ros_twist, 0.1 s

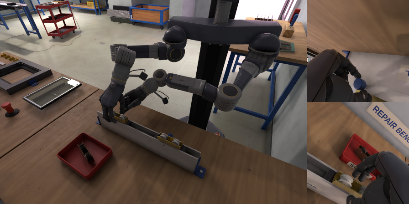R 544 -331 106, 1 1 -100, 98 -22 1, 35, tips 15 22 124, 24 72 125, 6 72 125, -10 40 66, -21 40 59. L 496 -335 81, 97 -24 2, 15 69 71, 12, tips 15 -29 124, 15 -67 125, 7 -45 63, -10 -43 56, -22 -42 51. Base. Camera 934 -25 575, -71 -27 -65, -33 94 -2

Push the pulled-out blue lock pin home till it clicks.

right_twist: {linear: {x: 0.000, y: 0.000, z: 0.000}, angular: {x: 0.00, y: 0.00, z: 0.00}}
right_gripper: {position: 0.035}
right_thumb: {thumb_x: 0.000, thumb_y: 0.000, thumb_z: 0.000}
right_index: {index_x: 0.000, index_y: 0.000, index_z: 0.000}
right_middle: {middle_x: 0.000, middle_y: 0.000, middle_z: 0.000}
right_ring: {ring_x: 0.000, ring_y: 0.000, ring_z: 0.000}
right_little: {little_x: -0.004, little_y: -0.011, little_z: 0.008}
left_twist: {linear: {x: 0.000, y: 0.000, z: 0.000}, angular: {x: 0.00, y: 0.00, z: 0.00}}
left_gripper: {position: 0.018}
left_thumb: {thumb_x: 0.000, thumb_y: 0.000, thumb_z: 0.000}
left_index: {index_x: 0.000, index_y: 0.000, index_z: 0.000}
left_middle: {middle_x: 0.000, middle_y: 0.007, middle_z: 0.019}
left_ring: {ring_x: 0.000, ring_y: 0.010, ring_z: 0.023}
left_little: {little_x: 0.005, little_y: 0.002, little_z: 0.013}
cmd_vel: {linear: {x: 0.000, y: 0.000}, angular: {z: 0.00}}
